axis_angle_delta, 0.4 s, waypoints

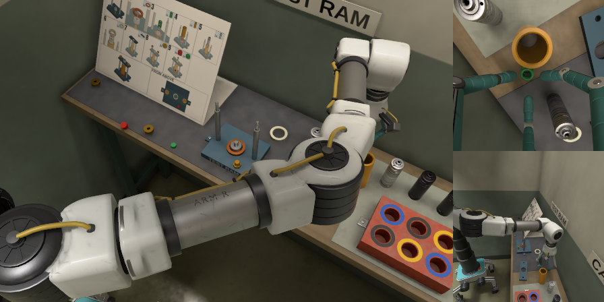R 594 -612 81, 0 0 -100, -25 97 0, 39, tips 0 -26 199, 23 13 199, -22 13 199. Base. Camera -74 -487 938, 54 17 -82, 29 -96 0

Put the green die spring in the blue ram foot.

position: 0.0 -0.1 -2.7; rotation: -0.76 -0.64 -0.05 0.4; gripper: 3.9; thumb: 0.0 0.2 0.0; index: -0.1 0.0 0.0; middle: 0.1 0.0 0.0
base: 0.0 0.0 0.0
